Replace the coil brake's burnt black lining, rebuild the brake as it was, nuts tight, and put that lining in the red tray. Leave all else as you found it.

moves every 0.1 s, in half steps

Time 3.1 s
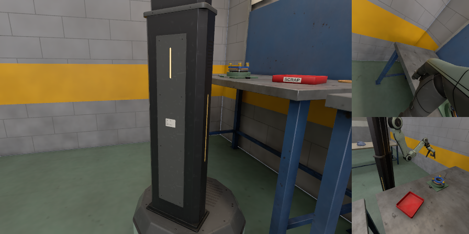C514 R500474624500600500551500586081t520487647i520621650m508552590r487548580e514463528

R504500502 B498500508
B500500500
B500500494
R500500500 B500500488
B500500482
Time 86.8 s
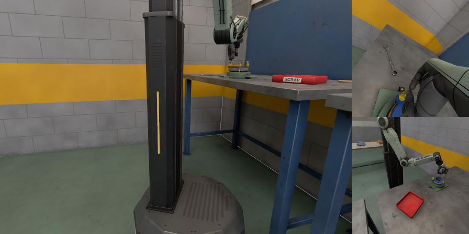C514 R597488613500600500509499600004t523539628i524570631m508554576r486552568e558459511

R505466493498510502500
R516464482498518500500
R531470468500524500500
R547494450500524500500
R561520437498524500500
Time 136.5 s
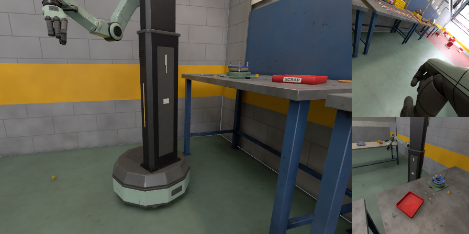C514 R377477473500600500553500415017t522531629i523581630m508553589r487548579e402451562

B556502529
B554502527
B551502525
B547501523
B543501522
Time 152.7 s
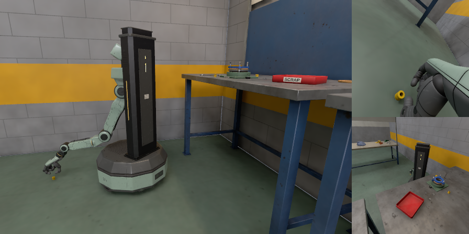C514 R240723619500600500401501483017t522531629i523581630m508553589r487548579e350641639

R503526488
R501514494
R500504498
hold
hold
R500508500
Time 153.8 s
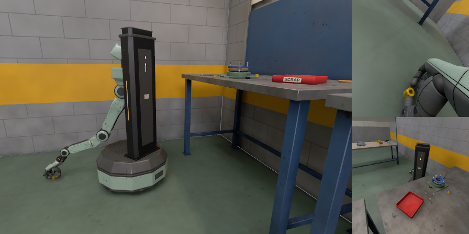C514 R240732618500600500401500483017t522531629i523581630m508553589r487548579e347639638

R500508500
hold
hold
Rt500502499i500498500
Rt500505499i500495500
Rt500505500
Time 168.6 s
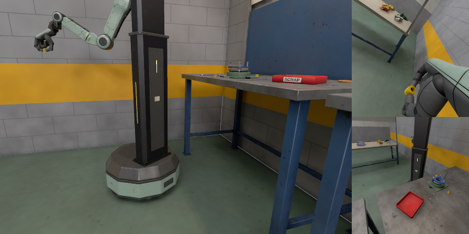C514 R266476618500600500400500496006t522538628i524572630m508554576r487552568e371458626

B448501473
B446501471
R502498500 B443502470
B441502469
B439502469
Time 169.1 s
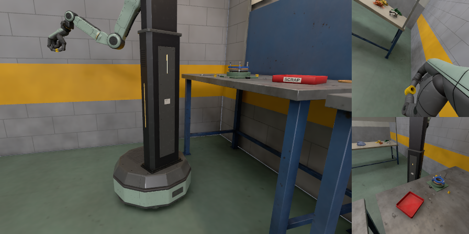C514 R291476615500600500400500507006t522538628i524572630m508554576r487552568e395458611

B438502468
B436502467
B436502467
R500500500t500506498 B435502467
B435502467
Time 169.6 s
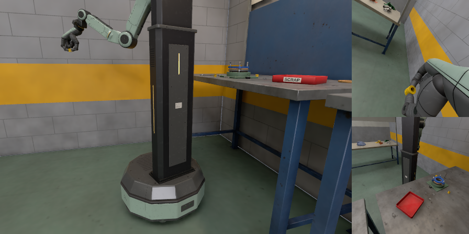C514 R318476608500600500402500520006t522538628i524572630m508554576r487552568e420458590

B436502467
B437502467
Rt500505499 B437502467
Rt500503500i501495498 B438502468
Rt501502500i501497499 B440502469
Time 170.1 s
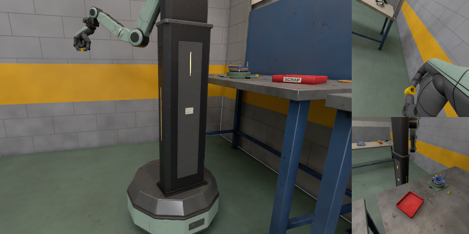C514 R340476599500600500405500532007t521537629i524571630m508554576r487552568e442458567

Rm500500501r500499501 B442502470
B445502472
B448502474
B450502475
B453502477
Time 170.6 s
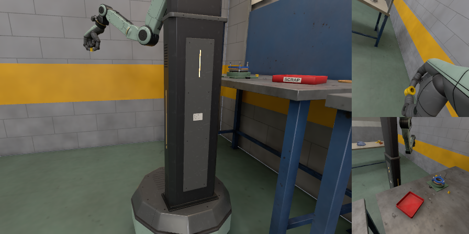C514 R361476588500600500409500542007t522536629i525572630m508554577r487551568e459458545

B457501479
B461501482
B465501482
R498500500 B469501484
R498500500 B473501487
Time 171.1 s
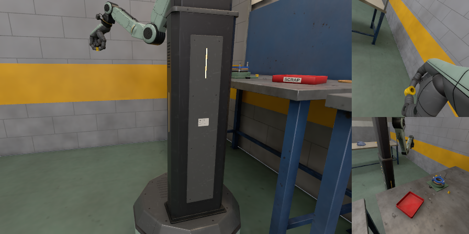C514 R376476578500600500413500549007t522536629i525572630m508554577r487551568e469458528

B478501490
B483501492
B488501494
B492501496
B496501497
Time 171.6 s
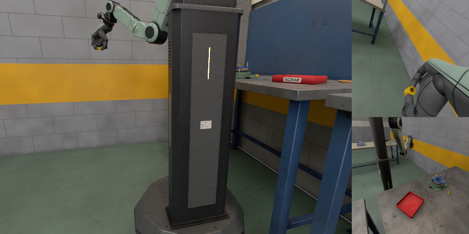C514 R380476574500600500414500551007t522536629i525572630m508554577r487551568e472458521

B499501496
B501501493
B501501489
B500501485
B500501482
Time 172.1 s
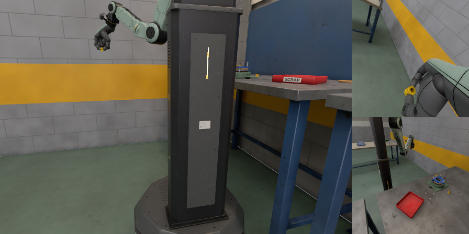C514 R383476579500600500416500554007t522536629i525572630m508554577r487551568e473458522

B500501479
R502500502 B500501476
B500501473
B500501470
B500501466
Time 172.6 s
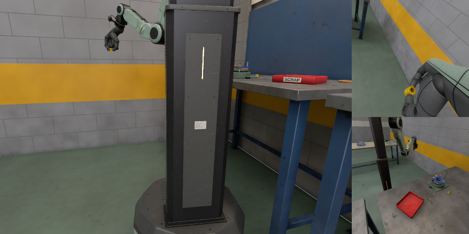C514 R395476592500600500422500563007t522536629i525572630m508554577r487551568e478458526

B500501463
B500501460
B501501457
B501501454
Rt501504498i500497499m500500501r500500501 B500501451
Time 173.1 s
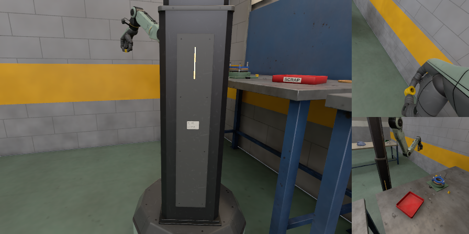C514 R416476611500600500434500575007t522536629i525572630m508554577r487551569e487458531

B500501449
R502498500 B501501447
B501501444
B501501441
B501501440
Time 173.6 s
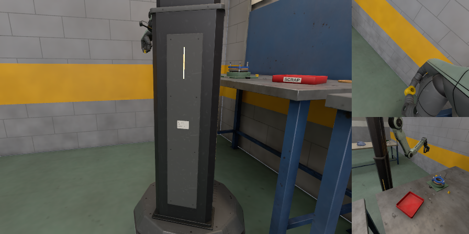C514 R447476629500600500451500587007t523537629i524572630m508554578r487551569e499458537

B501501437
B500501436
B500501435
B501501435
B501501433
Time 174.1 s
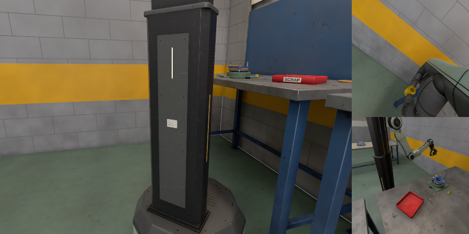C514 R488476641500600500475500597007t523537629i524572630m508554578r487551569e515458539

R500500500500502500500 B501501431
B501501430
B501501430
B501501430
B502501430
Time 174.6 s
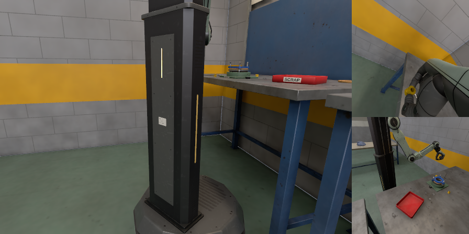C514 R534476643500600500503500600007t523537629i524572630m508554578r487551569e532458537

B502501430
R502500500 B501502429
B501502430
B502502432
B502502433
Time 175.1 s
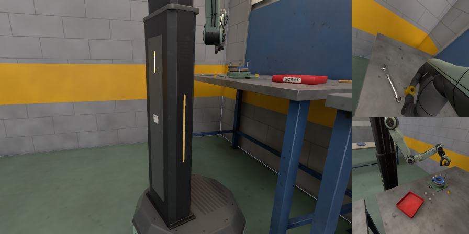C514 R578476632500600500530500596007t523537629i524572630m508554578r487551569e548458530

B501502432
B501502434
B502502437
B502502438
B502502439
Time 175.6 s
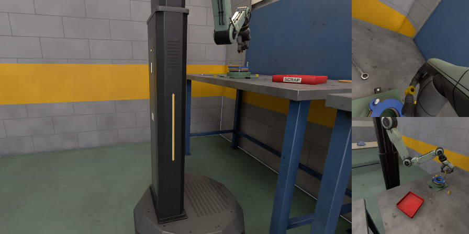C514 R616476611500600500553500585007t523537629i524572630m508554578r487551569e560458520

B501502441
B501502443
R498498500 B501502446
B501502449
B501502451
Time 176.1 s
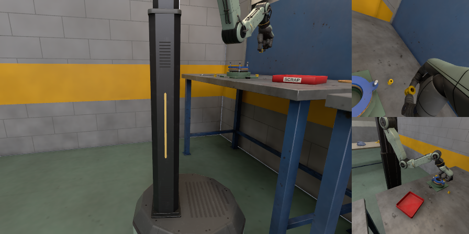C514 R642476587500600500569500572007t523537629i524572630m508554578r487551569e569458510

B501502454
B500502456
B500502459
R498500500 B500502463
B501502467
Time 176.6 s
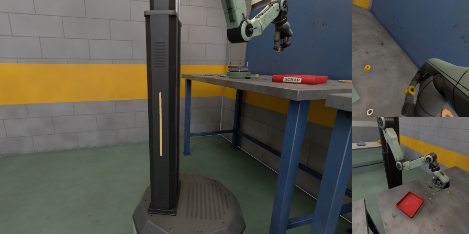C514 R658476566500600500580500560007t523537629i524572630m508554578r487551569e574458500

B501502470
B500503472
B500503475
R498498500 B500502480
B500503483
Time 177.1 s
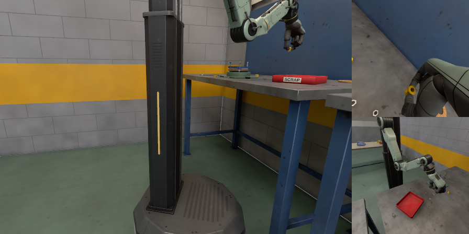C514 R666476552500600500585500552007t523537629i524572630m508554578r487551569e576458495

R500500502500498500500 B500502487
B500502491
B499502494
hold
hold
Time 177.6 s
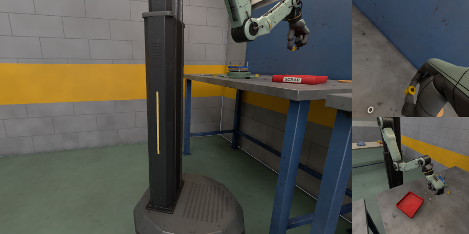C514 R668476548500600500586500550007t523537629i524572630m508554578r487551569e577458492

hold
hold
R500500500
hold
hold
R497508512500498500500 B500500500
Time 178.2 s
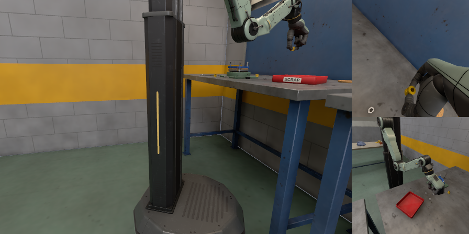C514 R668476548500600500586500551007t523537629i524572630m508554578r487551569e577458493

R495518529500496500500
R493528545500494500500
R490536557500492500500
R486544570500490500500t500504498
R485550578502488498500i501496498m500500499r500500499
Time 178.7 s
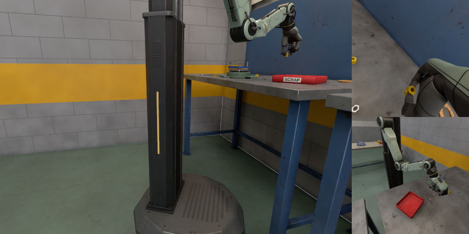C514 R666483560500600500583501555007t523537629i524572630m508554578r487551569e576457497

R483554584502488498500t500505498i501495498
R484556586502488500500t500506498i501494497r500500498
R484556586502488500500t500507498i501493497m500500499
R483554584502488500500t501507497i501493496
R484554576502488500500
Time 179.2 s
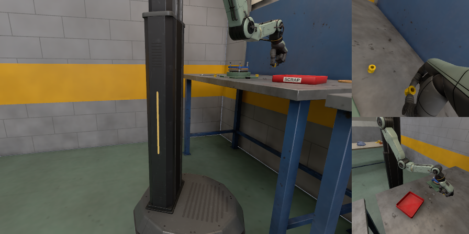C514 R661501586499600499575501566006t522537628i524571630m508554576r487551567e577454506

R489554564502490498500t501508497i501492497
R493552541502492498500
R496546521502492500500
R499534508
R500524500
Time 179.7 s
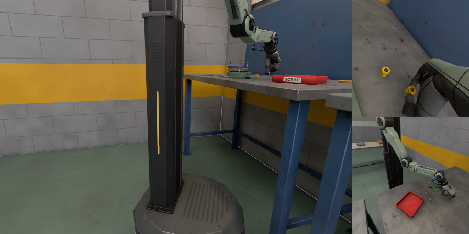C514 R659514596500600499570501571006t522537628i524571631m508554576r487551567e579450512

R500518498t501507498i501493497r500501500
R500514500t501504499i501496498
R500508500
Rm500500501r500499501
hold
hold
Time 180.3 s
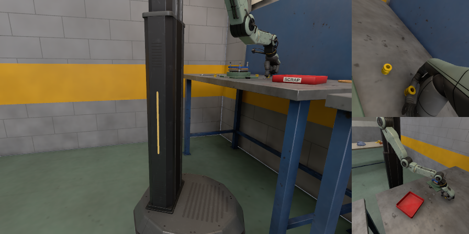C514 R659517596500600500570500571007t522537629i524571631m508554577r487551568e579450512

Rt500502499i500498499
Rt500501500i500499500m500500499r500501499
R500498500500498500500t500499500i500501500
hold
Rt500499500i500501500
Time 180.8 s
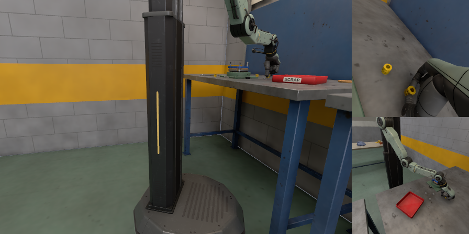C514 R659517596500600500570500572009t522536629i524573631m508554576r487552567e580450512

Rt500498500i500501500
Rt500495499i499505499m500500501r500500501
Rt500495499i499507499m500499506r500498506
Rt500498500m500500507
Rt500501500m500500507r500499506
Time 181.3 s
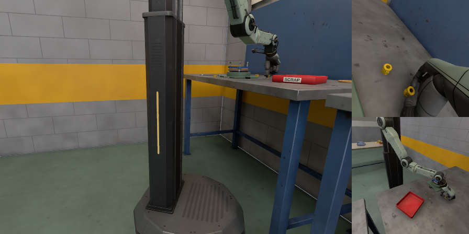C514 R659517596500600500570500572017t522530628i523580630m508553581r487550572e580450512

R498494500m500500507r500499506
R498482500m500499506r500499506
R500470500r500499504
R500462498m500500502
R500462498
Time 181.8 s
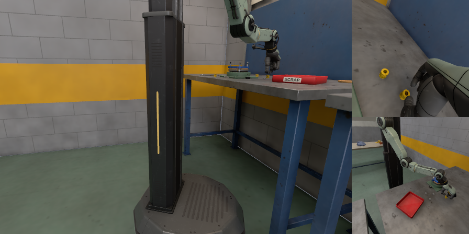C514 R659510596500600500570500572015t522532628i523581630m508552589r487549579e579451511

R500466500
R500476500
R500488500
R500498500
hold
hold
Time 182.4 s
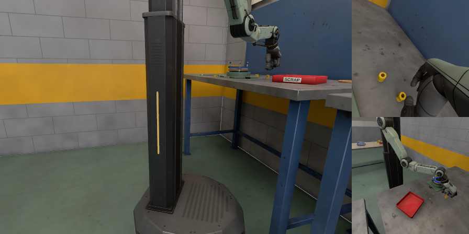C514 R659505596500600500570500572015t522532628i523581630m508553589r487549579e579450511

Rt500500502i500501503m500500501
Rt501494510i500510513m499501514
Rt501477519i501527519m498512537
Rt501463517i505537514m499546554
Rt500465509i507528506m501562544
Rt497479500i506513500m502552520
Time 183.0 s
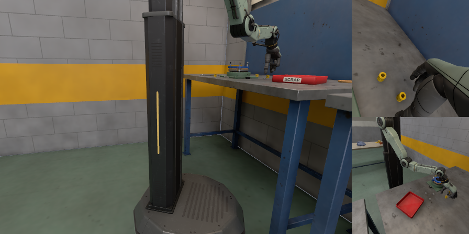C514 R659505596500600500570500572090t523497649i527619650m506593647r487549579e579450511

Rt497491498i504506499m502529502
Rt497496499m501515499
hold
hold
R488488503500504500500t500506501i500498500m500496500
